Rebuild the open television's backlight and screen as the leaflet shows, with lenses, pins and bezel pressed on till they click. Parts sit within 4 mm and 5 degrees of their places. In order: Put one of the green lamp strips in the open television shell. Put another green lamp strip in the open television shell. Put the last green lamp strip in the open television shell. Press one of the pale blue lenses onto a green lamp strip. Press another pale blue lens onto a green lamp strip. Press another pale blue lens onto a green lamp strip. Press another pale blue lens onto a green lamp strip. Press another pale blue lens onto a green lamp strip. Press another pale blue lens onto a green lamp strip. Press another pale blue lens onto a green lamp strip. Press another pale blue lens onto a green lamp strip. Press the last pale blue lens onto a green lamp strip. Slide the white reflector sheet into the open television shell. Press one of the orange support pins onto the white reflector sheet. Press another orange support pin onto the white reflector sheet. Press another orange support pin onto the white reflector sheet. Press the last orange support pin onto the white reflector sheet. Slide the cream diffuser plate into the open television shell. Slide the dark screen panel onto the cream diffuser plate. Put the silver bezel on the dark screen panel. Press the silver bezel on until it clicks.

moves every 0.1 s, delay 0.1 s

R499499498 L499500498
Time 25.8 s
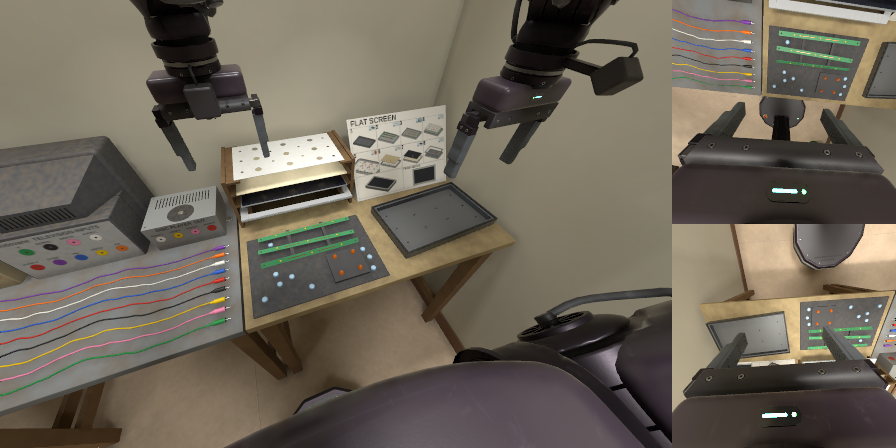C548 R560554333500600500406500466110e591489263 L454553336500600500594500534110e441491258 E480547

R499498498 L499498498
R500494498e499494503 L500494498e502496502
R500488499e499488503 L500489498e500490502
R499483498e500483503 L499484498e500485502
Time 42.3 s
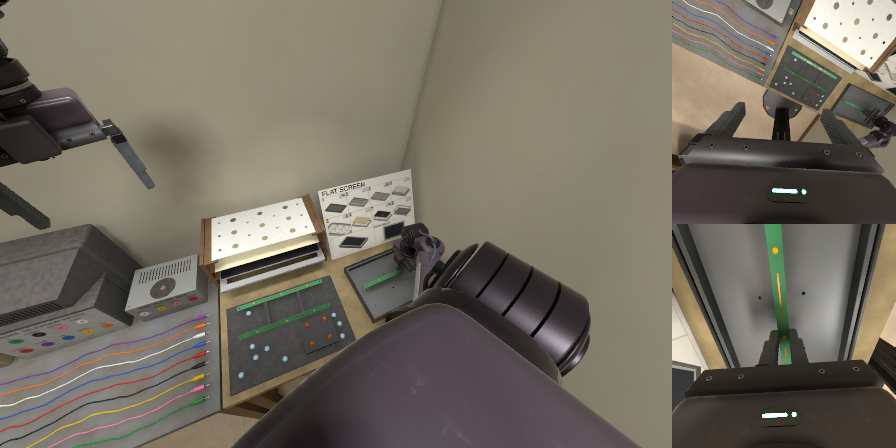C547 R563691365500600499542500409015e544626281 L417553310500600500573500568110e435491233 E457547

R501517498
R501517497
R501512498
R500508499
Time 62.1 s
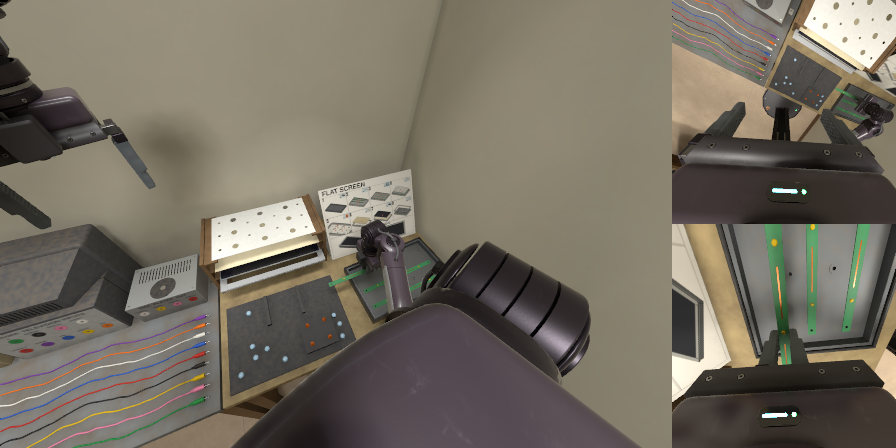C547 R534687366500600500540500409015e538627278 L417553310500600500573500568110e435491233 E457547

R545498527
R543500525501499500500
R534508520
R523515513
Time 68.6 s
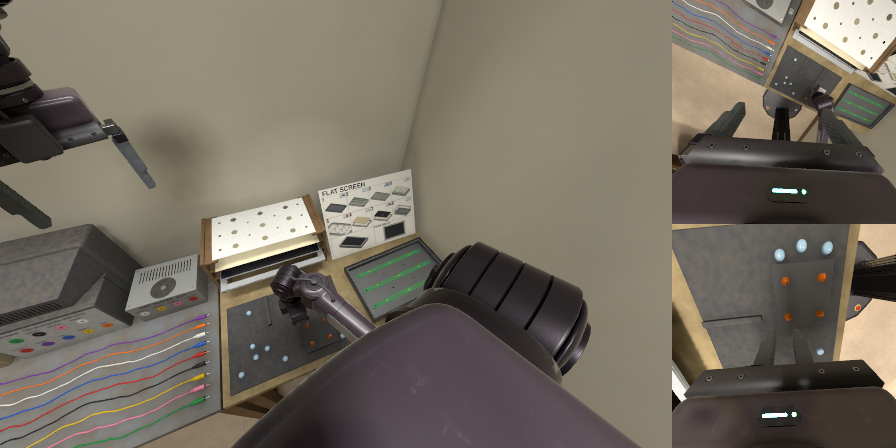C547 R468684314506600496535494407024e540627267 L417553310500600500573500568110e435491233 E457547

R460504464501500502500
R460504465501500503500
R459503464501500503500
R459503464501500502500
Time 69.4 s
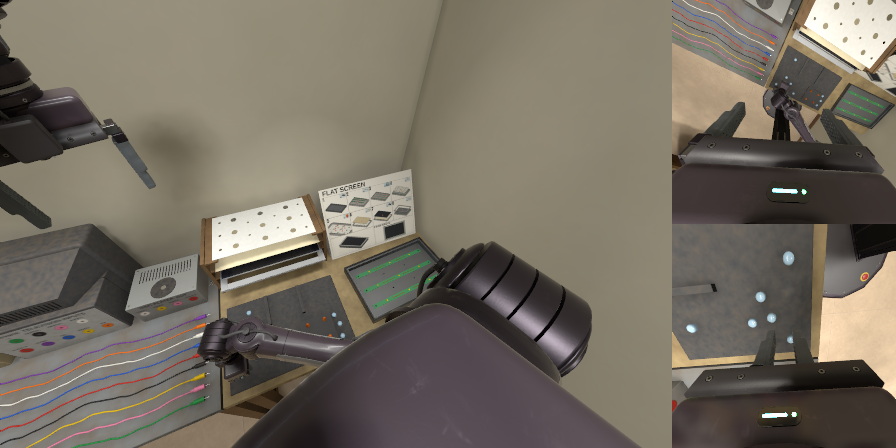C547 R433689284501600500535500406024e522625275 L418553310500600500573500568110e436491233 E457547

R488520489
hold
R501501499
hold
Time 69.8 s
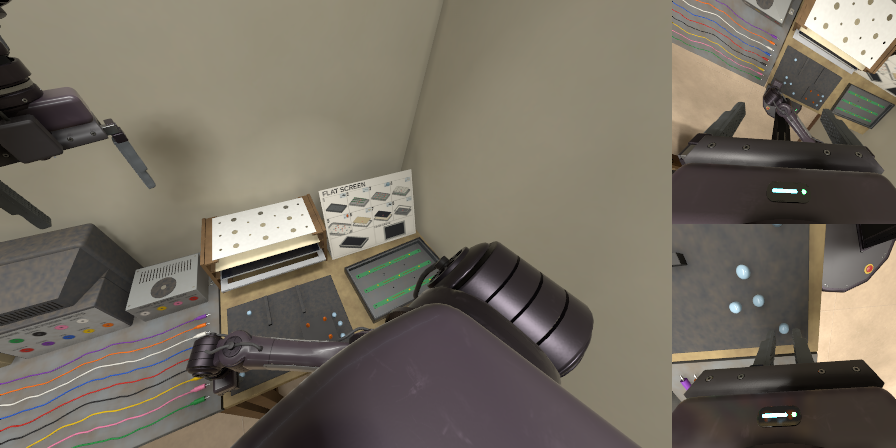C547 R429695282500600500535500406024e519625275 L418553310500600500573500568110e436491233 E457547

hold
hold
R501500500
R501500501
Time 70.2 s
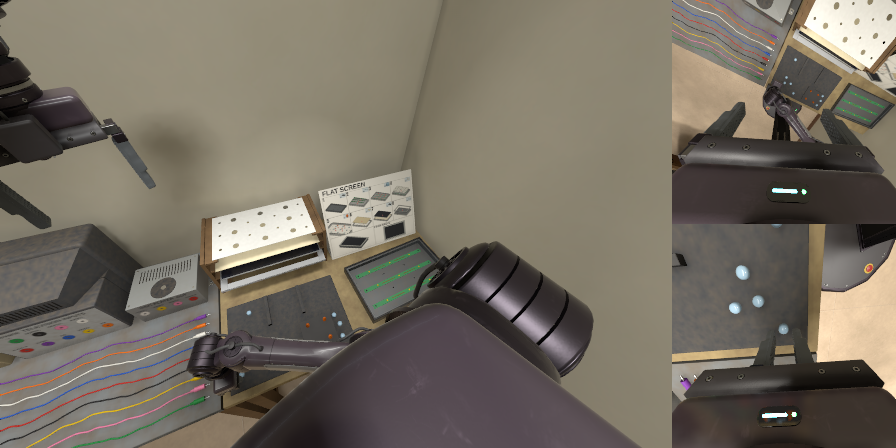C547 R429695282500600500535500406024e519625275 L418553310500600500573500568110e436491233 E457547

hold
hold
hold
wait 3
R501506499
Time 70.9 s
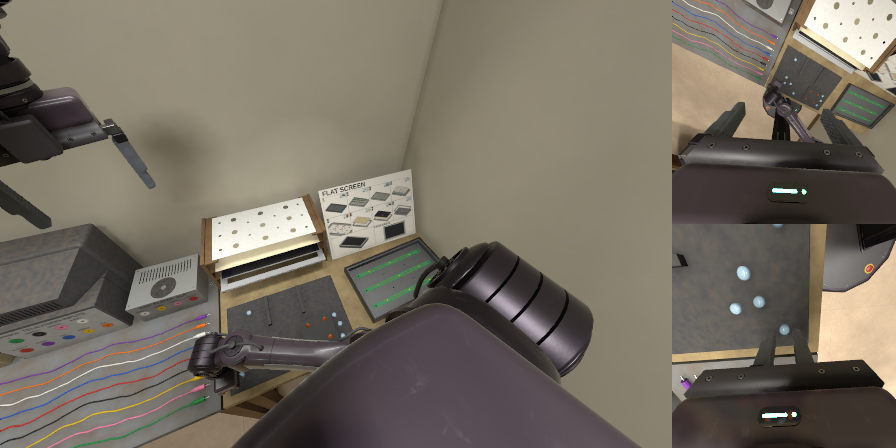C547 R430695282500600500535500406024e519625275 L418553310500600500573500568110e436491233 E457547

R500512499
R500513499
R501510499
R501506499
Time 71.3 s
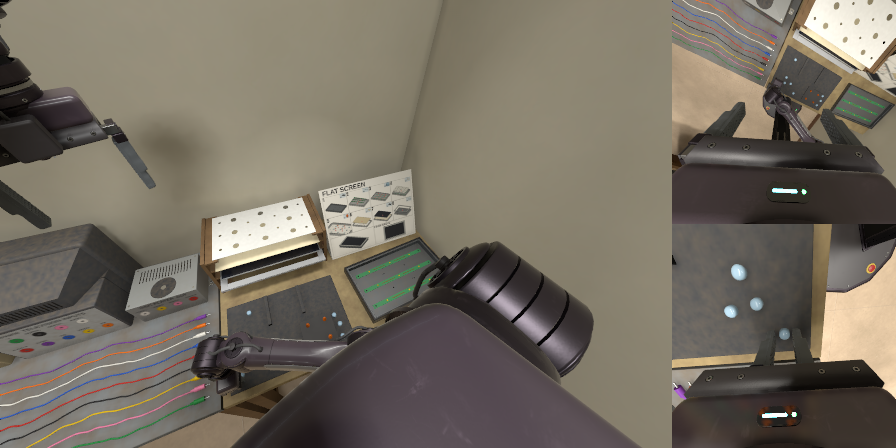C547 R430700282500600500535500406024e518624276 L418553310500600500573500568110e436491233 E457547

hold
hold
R501499499500500500476
hold
hold
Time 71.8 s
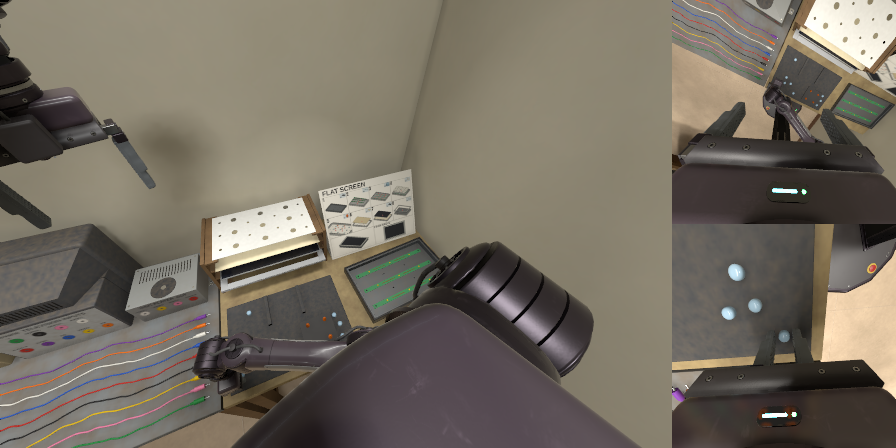C547 R430701282500600500535500406023e517624276 L418553310500600500573500568110e436491233 E457547

hold
hold
hold
R502481500
R505465503
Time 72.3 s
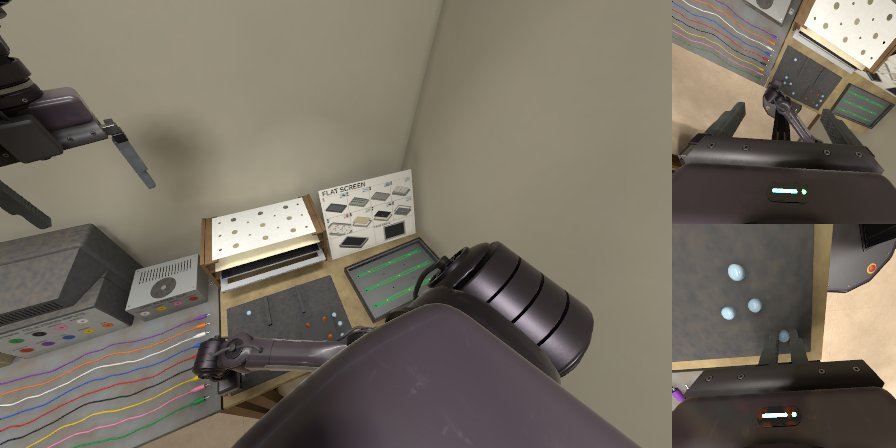C547 R430700282500600500535500406015e518624276 L418553310500600500573500568110e436491233 E457547

R518469515
R533483527500500500500
R540492533
R542498535
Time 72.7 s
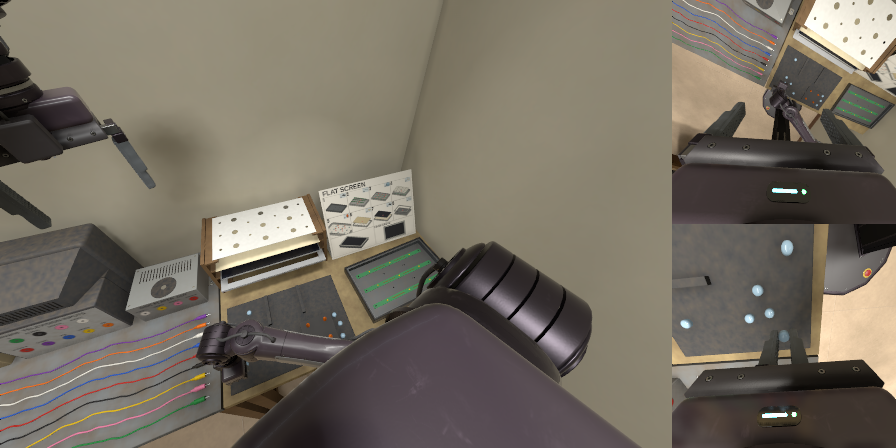C547 R439689290499600500535500406015e530627274 L418553310500600500573500568110e436491234 E457547

R542500535
R542500534
R541500534
R541500534
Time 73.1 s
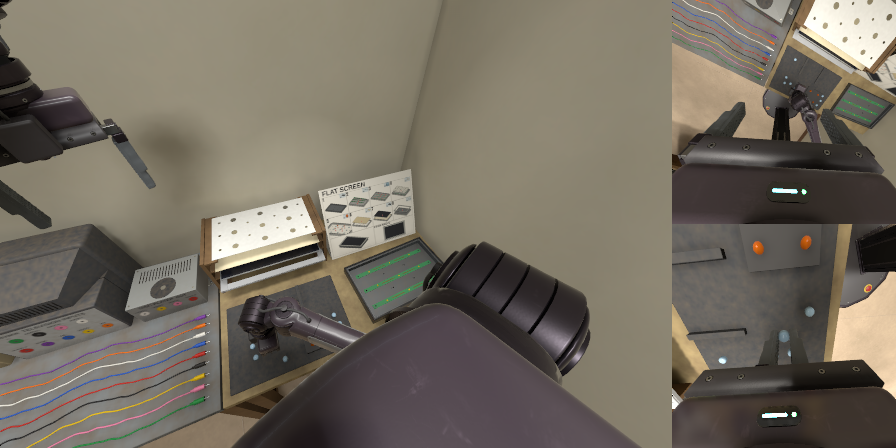C547 R457688305499600500535500406015e541627270 L418553310500600500573500568110e435491233 E457547

R541500533
R540500533
R540499534
R540499534
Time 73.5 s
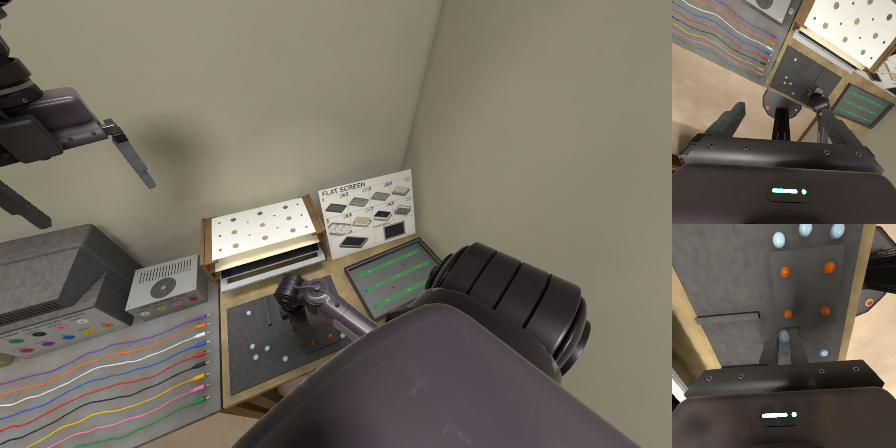C547 R475689321499600500535500406015e545627265 L417553310500600500573500568110e435491233 E457547

R541500533
R540499533
R540499534
R540499534
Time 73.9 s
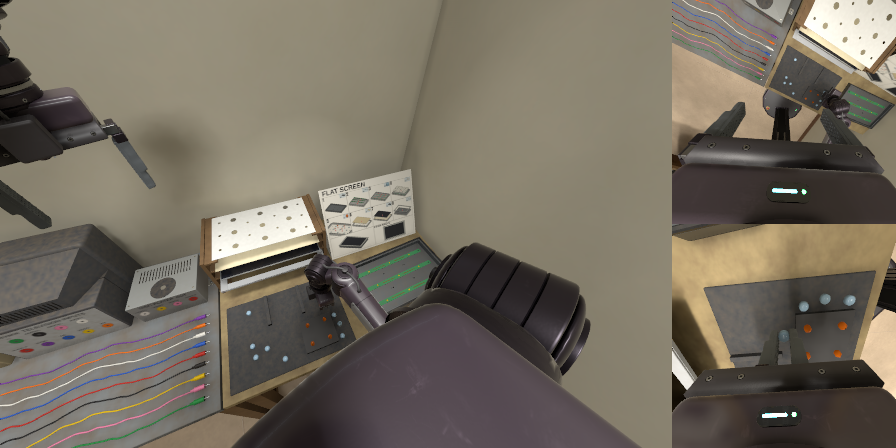C547 R493689336499600500535500406015e542627263 L417553310500600500573500568110e435491233 E457547

R541499533
R541498534
R540499533
R540499533
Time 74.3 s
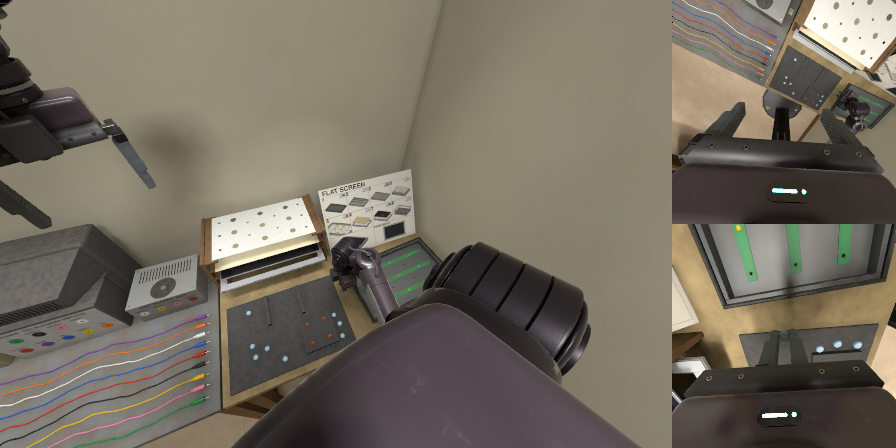C547 R511689351499600500535500406015e538627270 L417553310500600500573500568110e435491233 E457547

R541499534
R539500532
R531508525
R521516516
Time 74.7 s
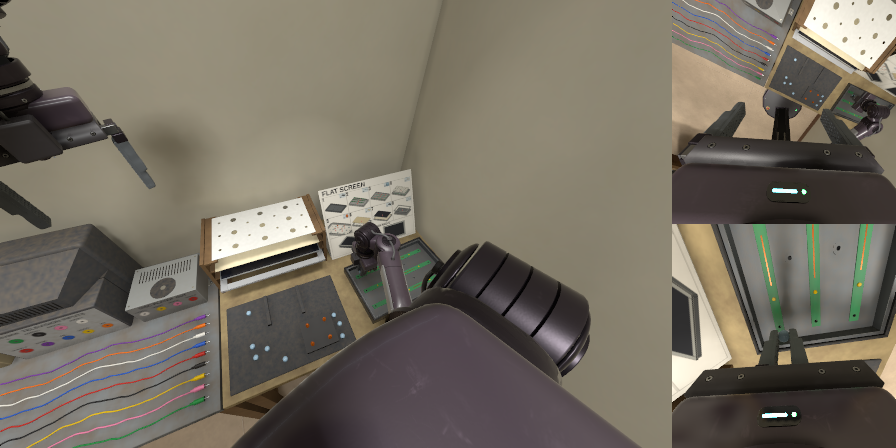C547 R528690366499600500535500406015e540627281 L417553310500600500573500568110e435491233 E457547

R511511507
R504503501
hold
hold
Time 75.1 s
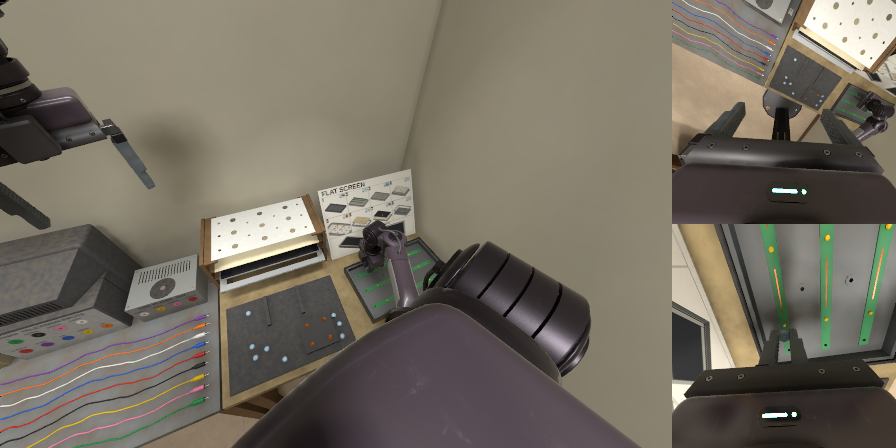C547 R532694369500600500535500406015e543626283 L417553310500600500573500568110e435491233 E457547

hold
hold
R499499498
hold
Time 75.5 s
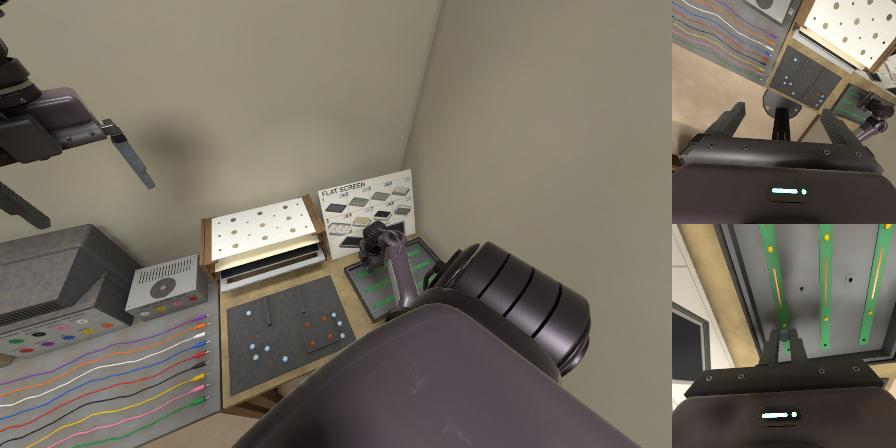C547 R532694369500600500535500406015e543626283 L417553310500600500573500568110e435491233 E457547

hold
hold
hold
hold
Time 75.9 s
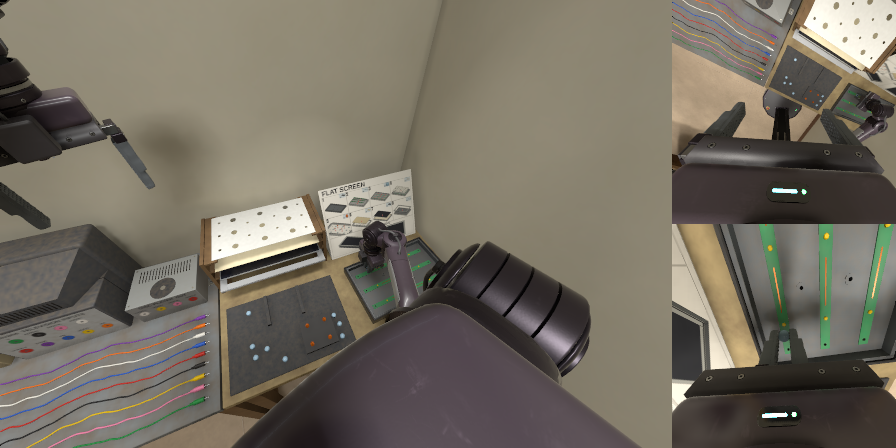C547 R532694369500600500535500406015e543626283 L417553310500600500573500568110e435491233 E457547

hold
R503505500
R506510500
R504510500
R501508499
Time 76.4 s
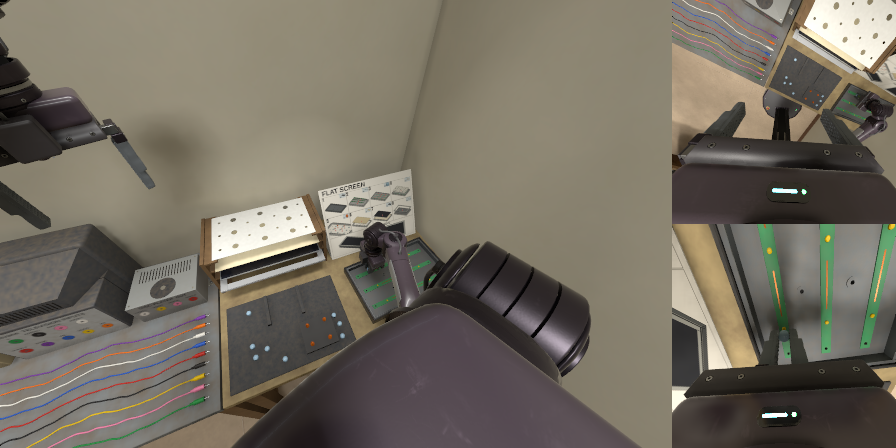C547 R533697369500600500535500406015e545626284 L417553310500600500573500568110e435491233 E457547

R500506499
R500506498
R500507498
R500509497
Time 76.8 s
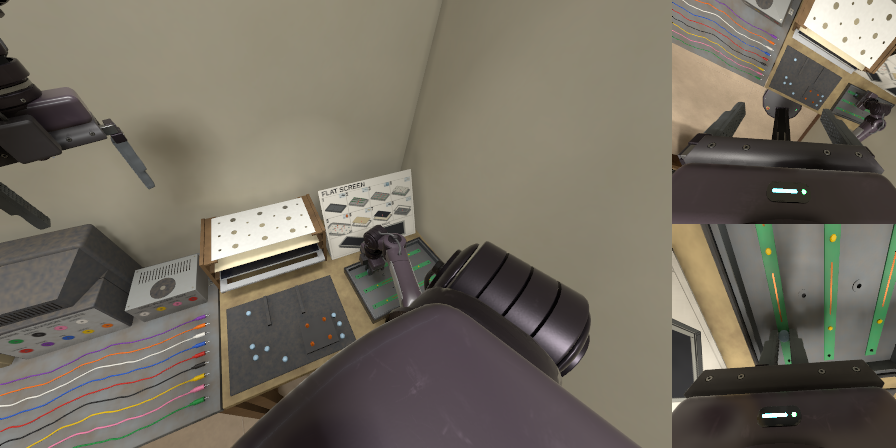C547 R533700370500600500535500406015e546626285 L417553310500600500573500568110e435491233 E457547

R500510497
hold
hold
R500504498
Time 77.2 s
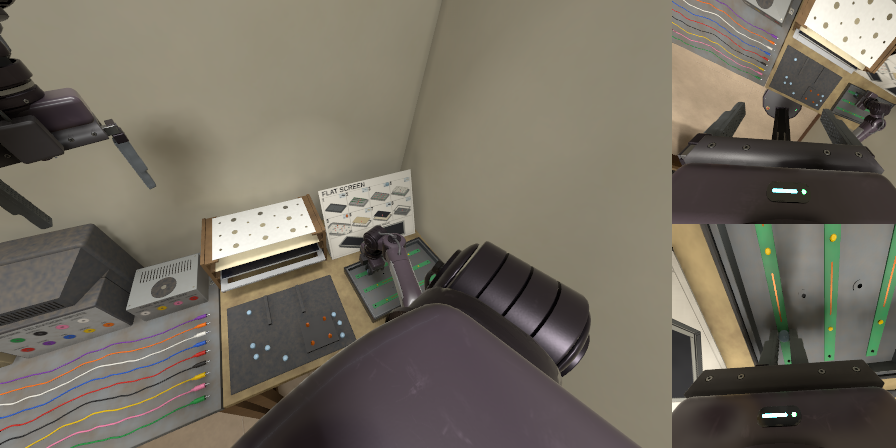C547 R533700371500600501535501406015e547626287 L417553311500600500573500568110e435491235 E457547

R500500498499500500510
R500499498
hold
R500498498501500500500
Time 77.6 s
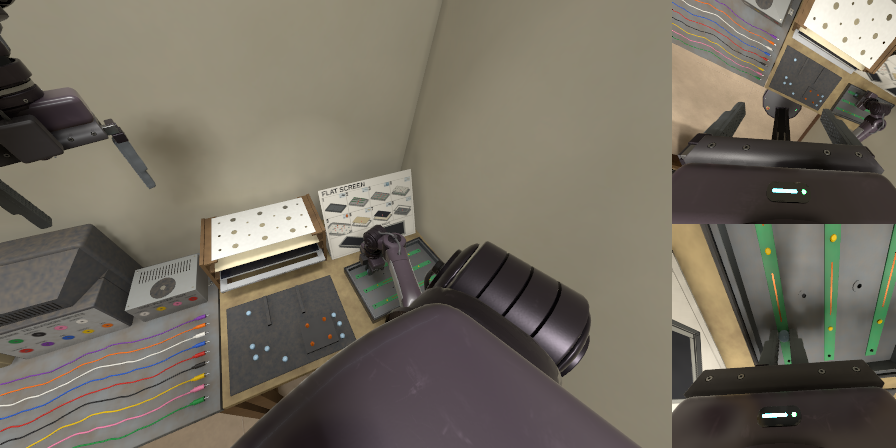C547 R533700369500600499535499406025e546626285 L417553310500600499573500568110e435491233 E457547

R499494497
R498480497
R493467495
R479472485
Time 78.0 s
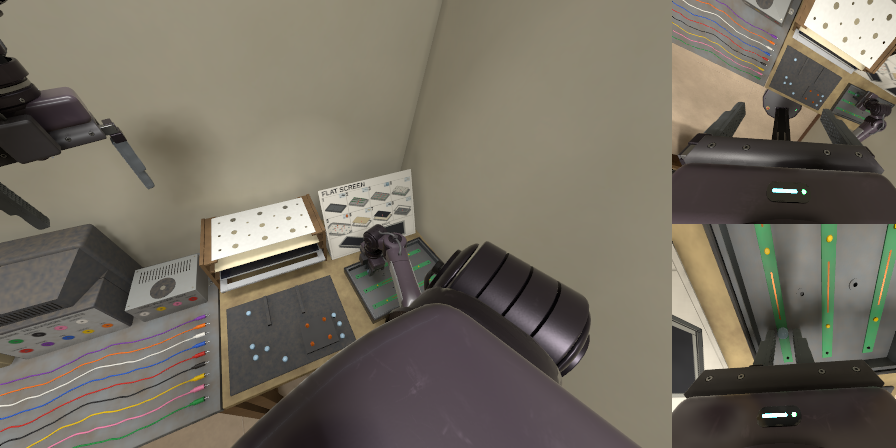C547 R533694369500600500535500406025e542626283 L417553310500600500573500568110e435491233 E457547

R465485475
R457494470
R456498469
R457499469
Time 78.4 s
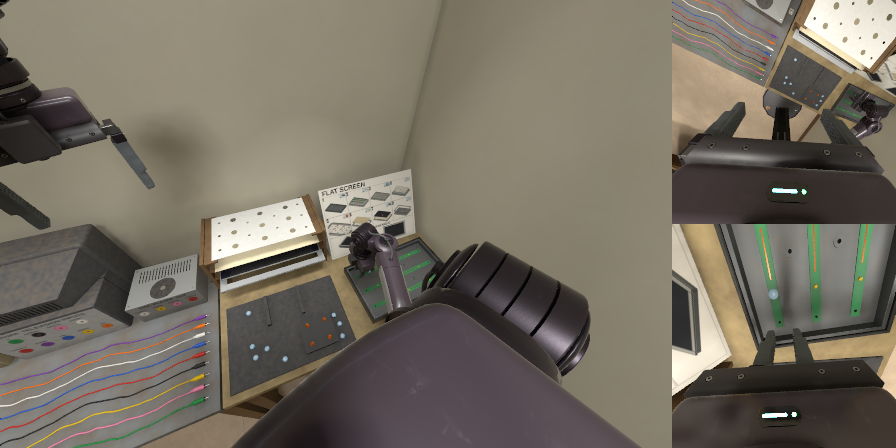C547 R517688359500600501535500406025e539627273 L417553310500600500573500568110e435491233 E457547

R457500469
R456500469
R456499469
R456499469
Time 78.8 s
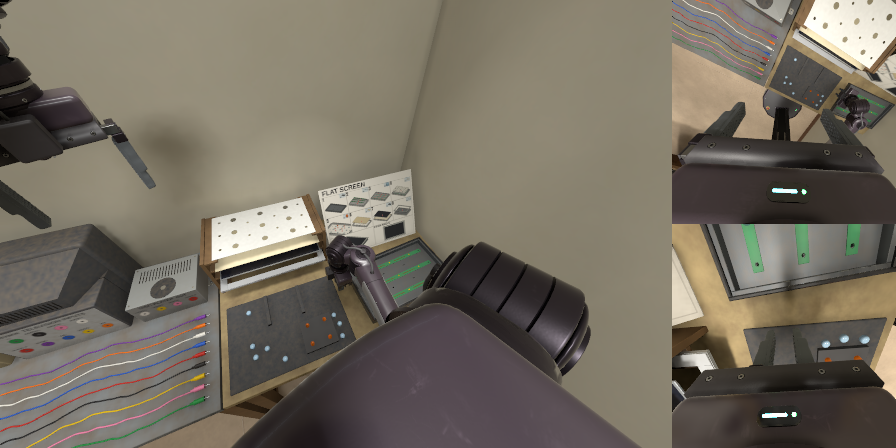C547 R498688346500600500535500406025e540627268 L417553310500600500573500568110e435491233 E457547

R456499469
R457500469
R457500469
R457499469
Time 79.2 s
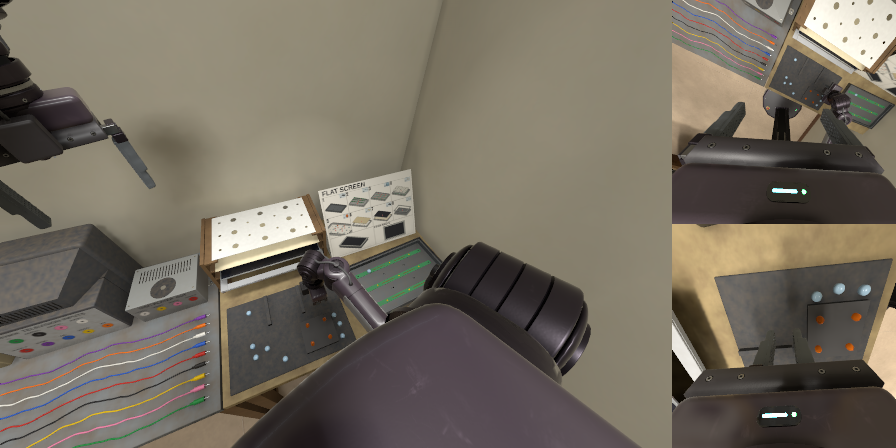C547 R479688332500600500535500406025e541627270 L417553310500600500573500568110e435491233 E457547

R456499470
R457499470
R457499470
R456499469
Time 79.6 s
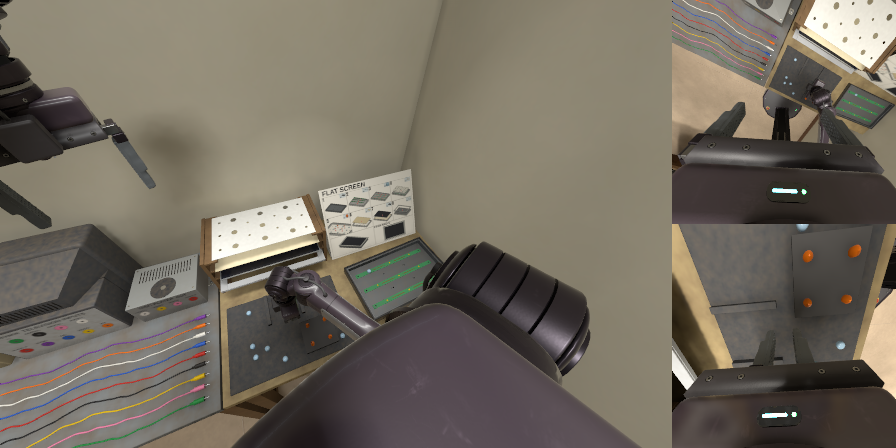C547 R459688319500600500535500406025e535627274 L417553310500600500573500568110e435491233 E457547

R456499469
R457499470
R459502471
R469512478
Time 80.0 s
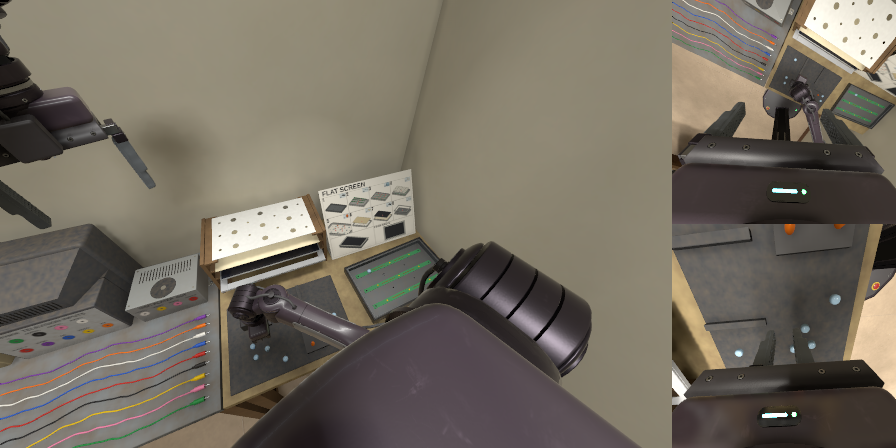C547 R440689306501600500535500406025e524626278 L418553310500600500573500568110e436491233 E457547

R481520486
R492515493
hold
hold
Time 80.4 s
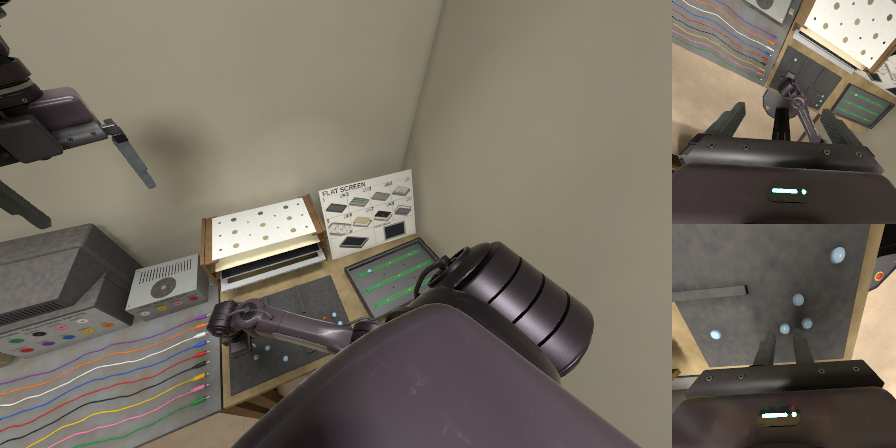C547 R433695301501600500535500406025e519624280 L418553310500600500573500568110e436491233 E457547

hold
hold
hold
hold
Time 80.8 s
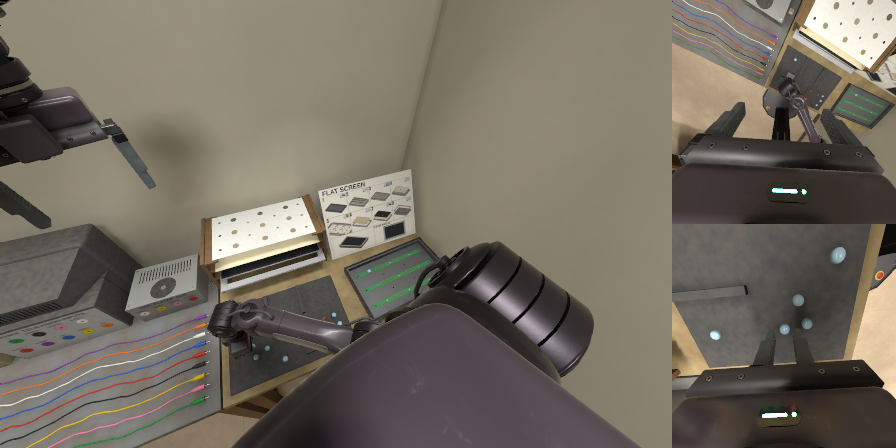C547 R433695301500600500535500406025e519624280 L418553310500600500573500568110e435491233 E457547

R501500500
hold
hold
hold
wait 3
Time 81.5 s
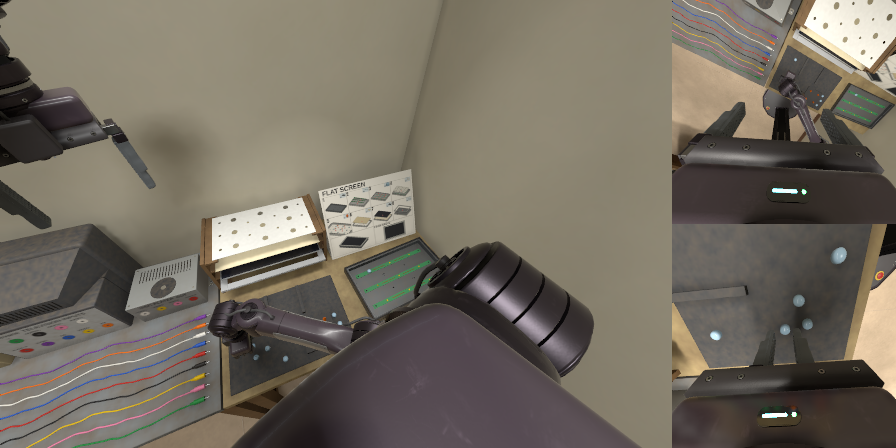C547 R433695301500600500535500406025e519624280 L418553310500600500573500568110e436491233 E457547

R501505499
R501511498
R501513498
R500511499
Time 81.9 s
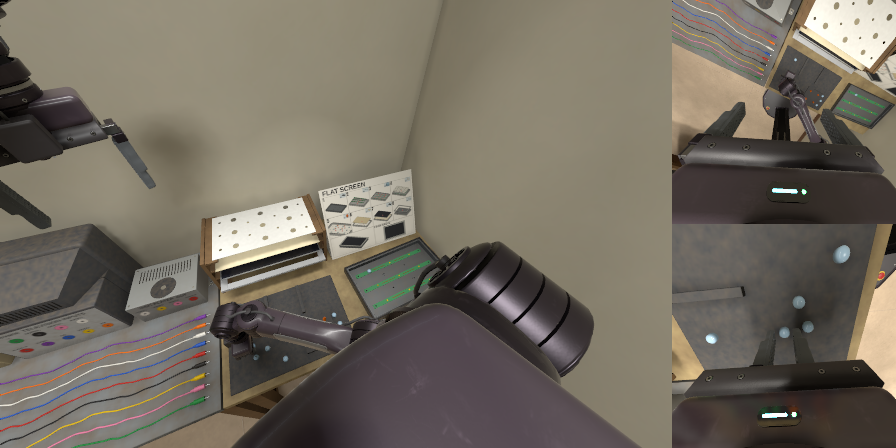C547 R433699301500600500535500406025e519624281 L418553310500600500573500568110e436491233 E457547

hold
R501501499
hold
R501499499500500500475
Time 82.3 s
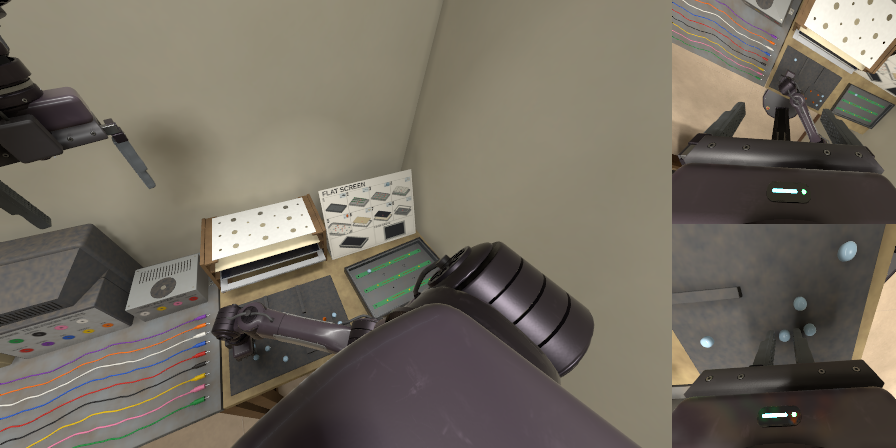C547 R433701301500600500535500406025e519624281 L418553310500600500573500568110e436491233 E457547

hold
hold
hold
hold
R501500499
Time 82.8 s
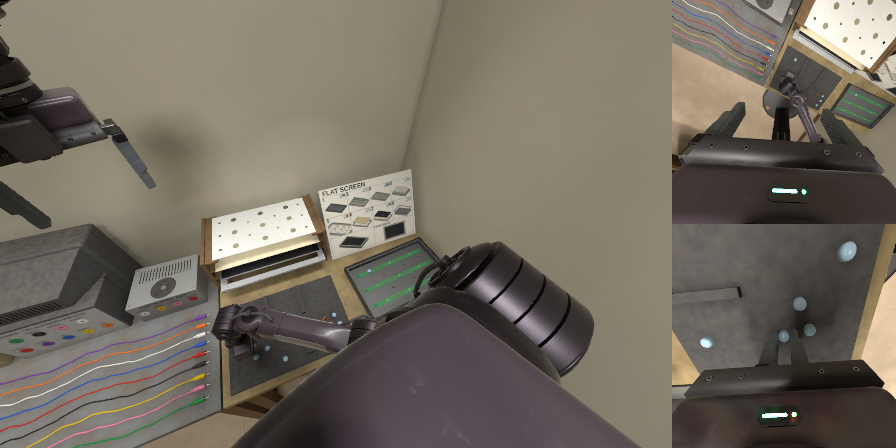C547 R433701301500600500535500406015e518624281 L418553310500600500573500568110e436491233 E457547

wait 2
R502482500
R506466502
R520469509
R536481516
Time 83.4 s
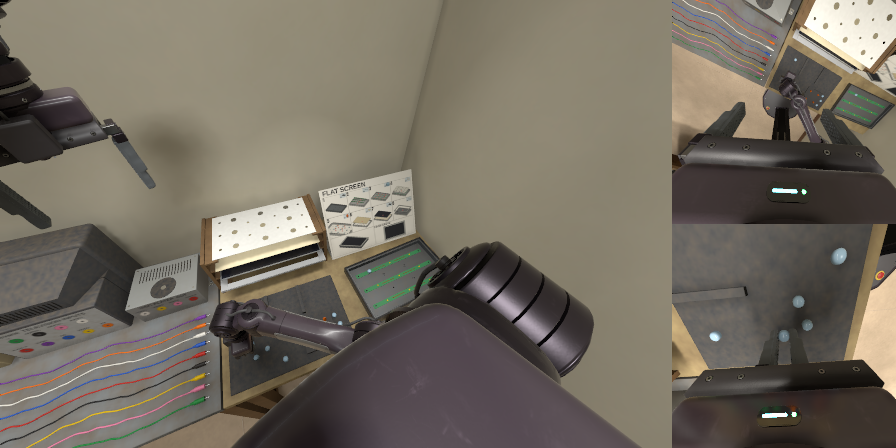C547 R435692302500600500535500406015e523625278 L418553310500600500573500568110e436491233 E457547

R544491521
R547497523
R547500523
R546500522
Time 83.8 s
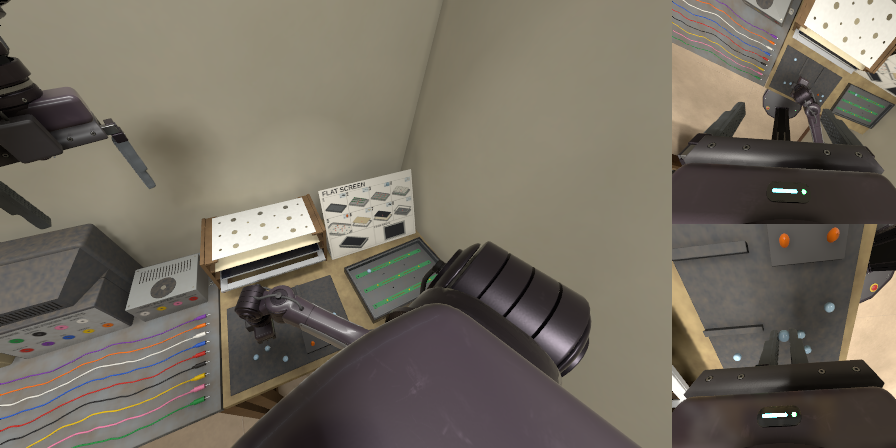C547 R454688312500600500535500406015e536627273 L418553310500600500573500568110e435491233 E457547

R546500522
R547500522
R547499522500500500500
R546499522
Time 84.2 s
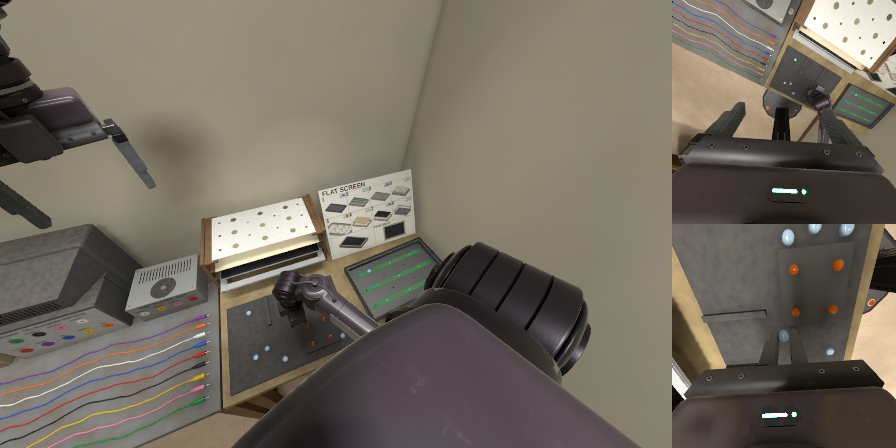C547 R474688322500600500535500406015e545627265 L418553310500600500573500568110e435491233 E457547

R545500522
R545500522
R546499522
R546499522
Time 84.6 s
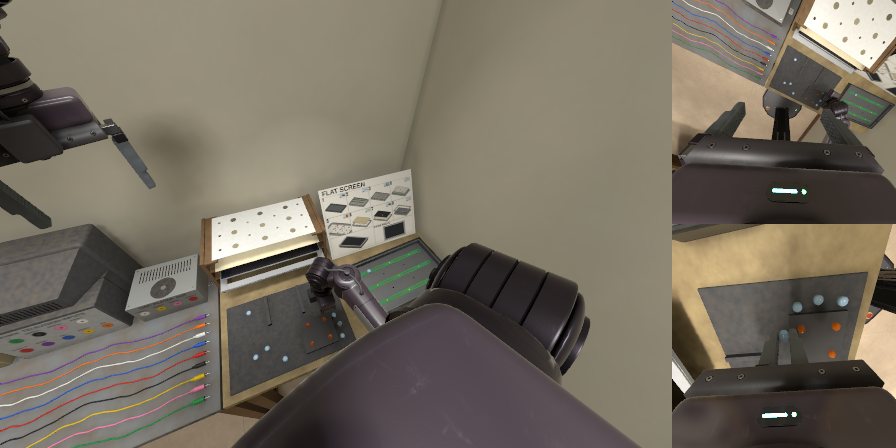C547 R495689332499600500535500406015e545626260 L417553310500600500573500568110e435491233 E457547

R546499522
R546499522e493500501
R545499522
R546499522
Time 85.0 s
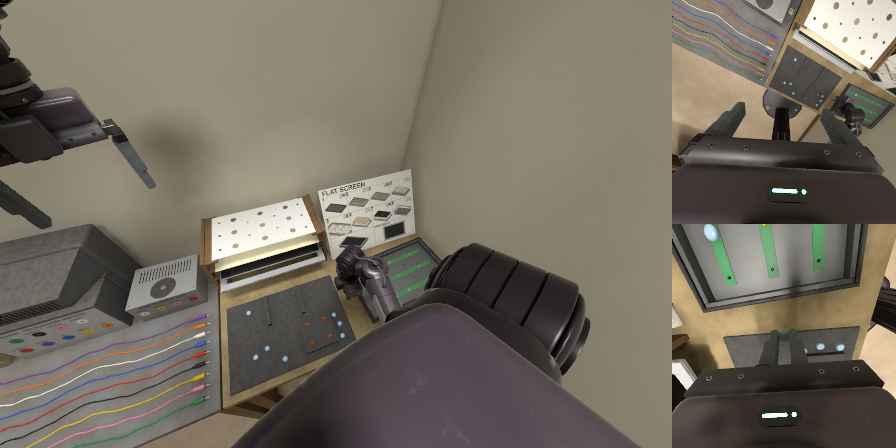C547 R515689342499600499535500406015e540626259 L417553310500600500573500568110e435491233 E457547

R546499522
R544501521
R535509516
R524515511
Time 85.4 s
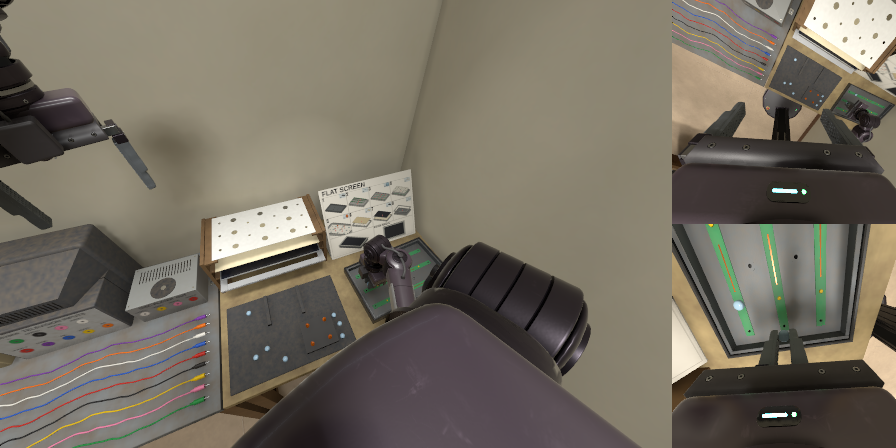C547 R535690352499600500535500406015e539627266 L417553310500600500573500568110e435491233 E457547

R512511505
hold
hold
hold
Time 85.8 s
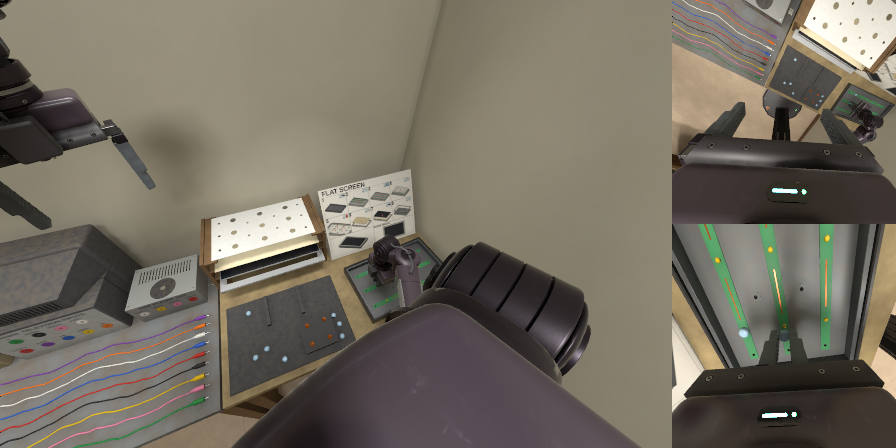C547 R539694354500600500535500406015e542627268 L417553310500600500573500568110e434491233 E457547

hold
hold
hold
R500499498
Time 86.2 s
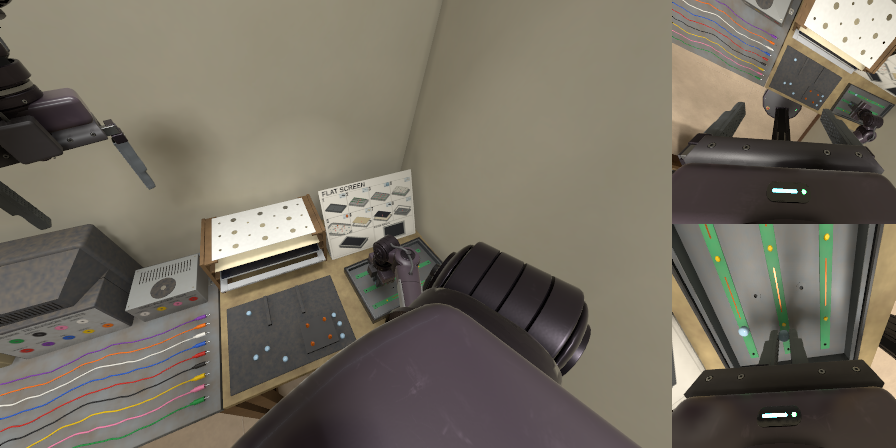C547 R539694354500600500535500406015e542627268 L417553310500600500573500568110e435491233 E457547

hold
hold
hold
hold
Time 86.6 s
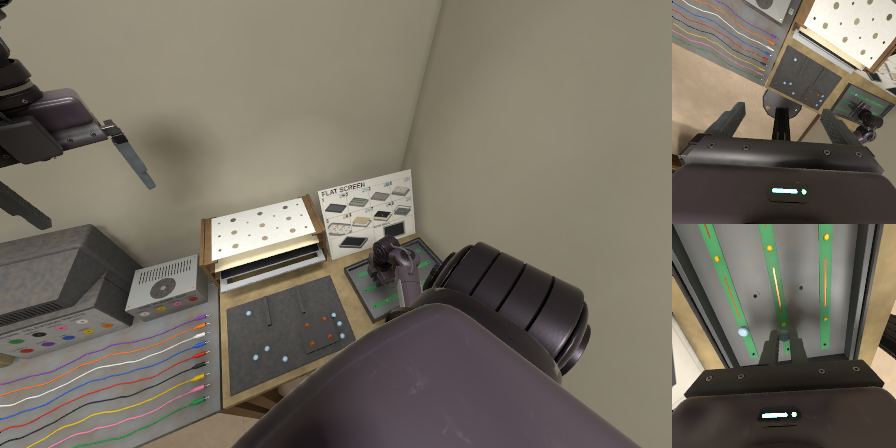C547 R539694354500600500535500406015e542627268 L417553310500600500573500568110e435491233 E457547

hold
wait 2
R503505500
R505510501
R504511500
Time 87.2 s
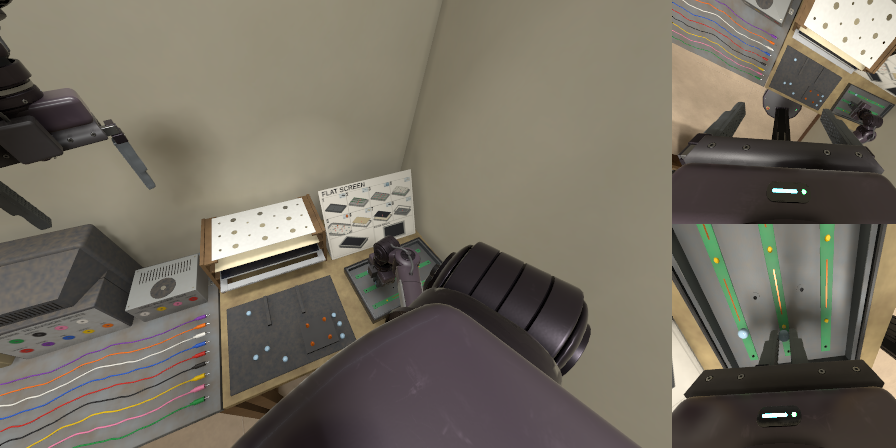C547 R540696355500600500535500406015e544627269 L417553310500600500573500568110e435491233 E457547

R502508499
R501507498
R500506498
R499507498
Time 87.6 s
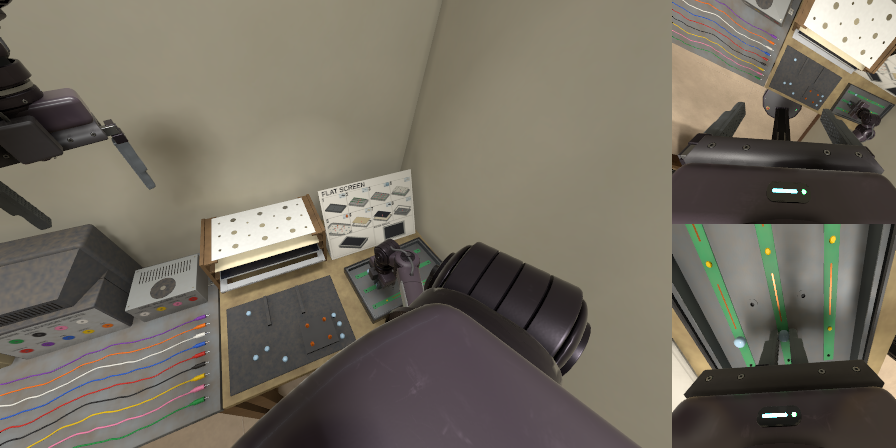C547 R540700355500600500535500406015e546627269 L417553310500600500573500568110e435491233 E457547

R500509498
hold
R500510498
R500510498499500500500
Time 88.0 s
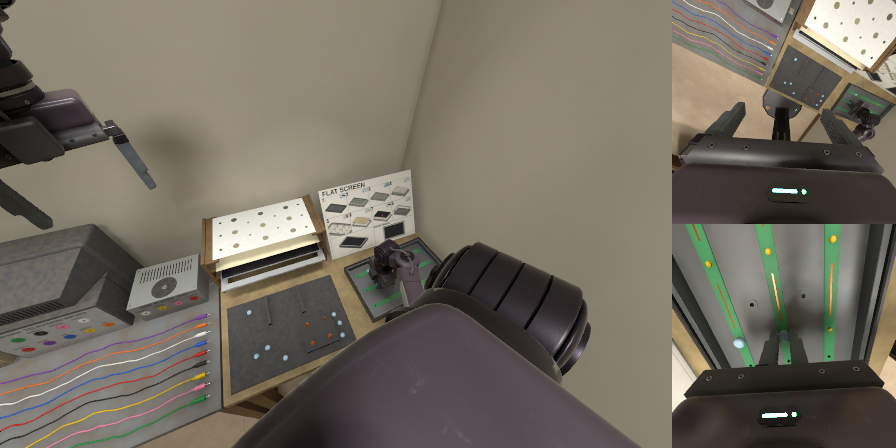C547 R541700356500600501535501406015e547627271 L417553311500600500573500568110e435491235 E457547

hold
R500509498
R499504499
R499500499499500500510
R499499499
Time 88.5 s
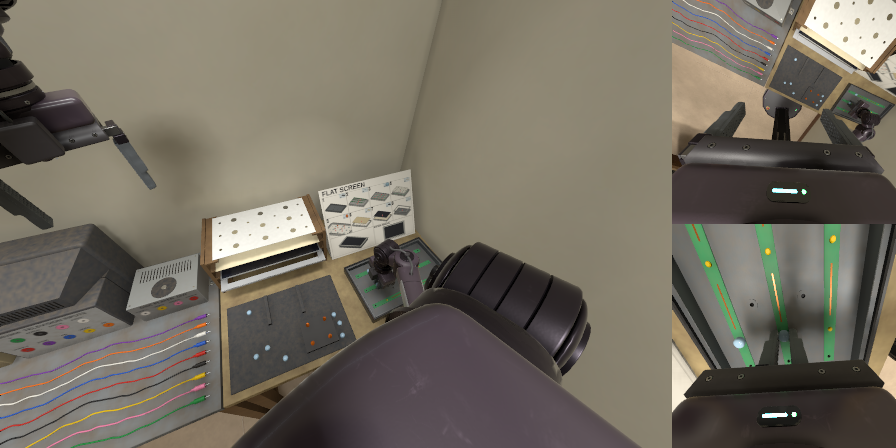C547 R540700355500600500535500406015e546627270 L417553310500600500573500568110e435491234 E457547

R500499499
hold
hold
hold
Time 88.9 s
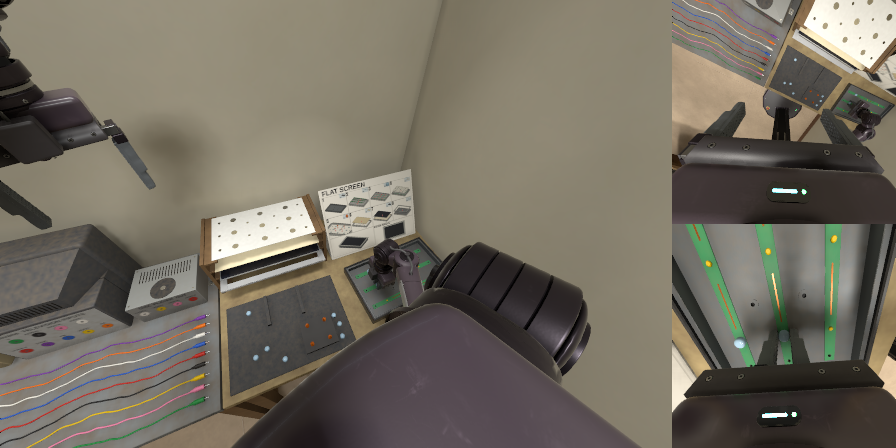C547 R540700355500600499535499406025e546627270 L417553310500600500573500568110e435491233 E457547

R500496499
R497481499
R491467497
R475472492
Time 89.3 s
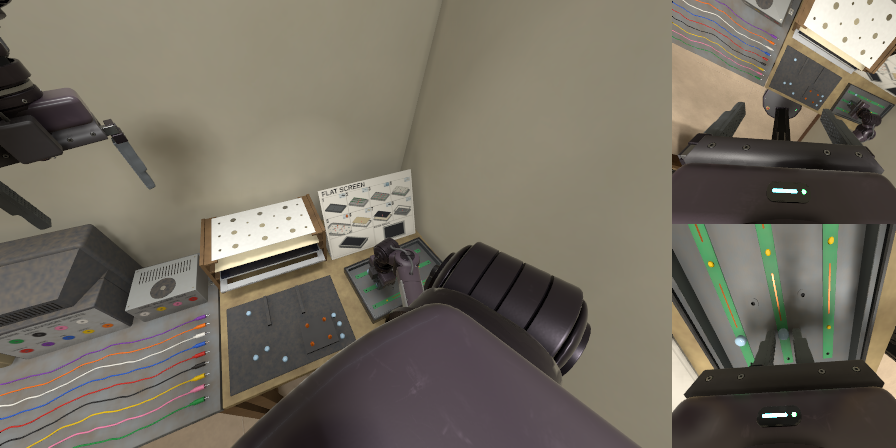C547 R539694355500600500535500406025e541627268 L417553310500600500573500568110e434491233 E457547

R459485488
R451494487500500500500
R450498488
R450500488
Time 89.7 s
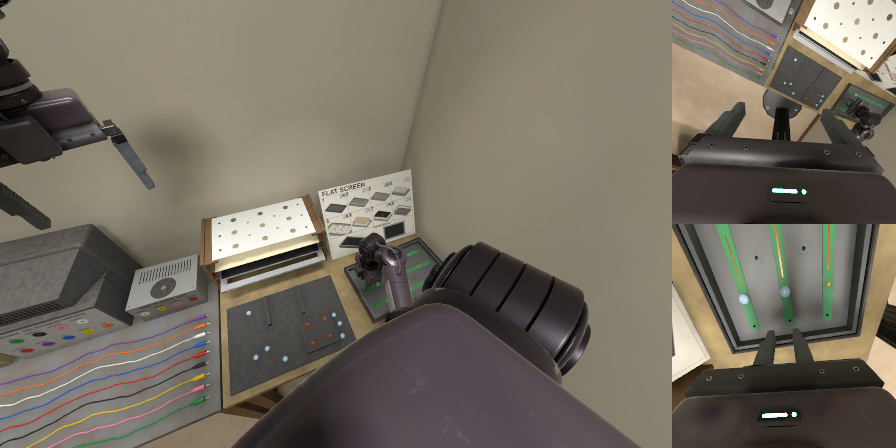C547 R522688351500600500535500406025e540627265 L417553310500600500573500568110e435491233 E457547

R449500487
R449499487
R449499487
R449499487
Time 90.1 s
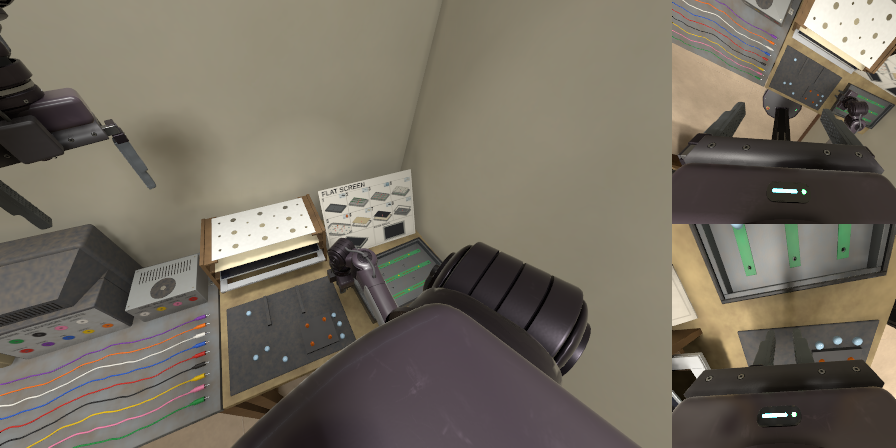C547 R499689345501600500535500406025e540627268 L417553310500600500573500568110e435491233 E457547

R449499487
R449499487
R449499487
R449499487
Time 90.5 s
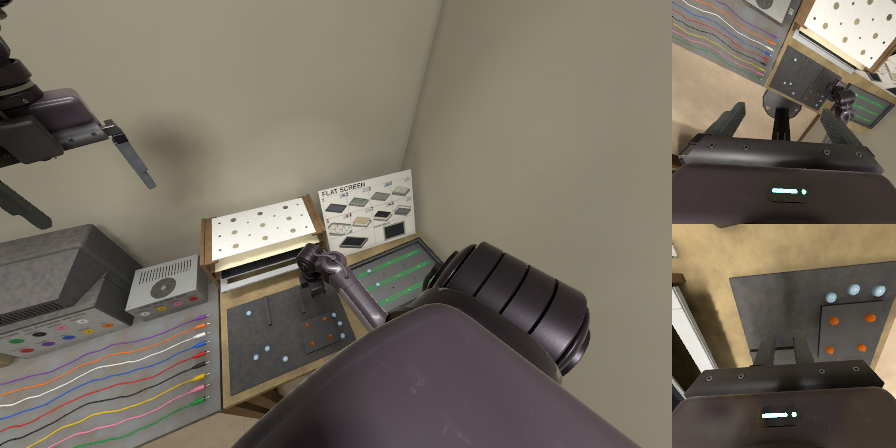C547 R476689340501600500535499406025e536627276 L417553310500600500573500568110e435491233 E457547

R449499487
R449499487
R449498487
R449498487
